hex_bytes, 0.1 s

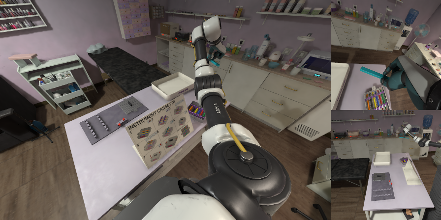R 300 276 738, -8 95 30, 97 0 26, 1, tips 15 34 124, 16 58 126, 6 44 67, -10 41 60, -22 40 54. Base. Head -40 45. Camera 713, 0 71 70, 100 0 0

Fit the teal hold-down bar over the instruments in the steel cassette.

7CC7BD88D82F8047A6FF8800800800800800800800800800800800800800800800800800800800800
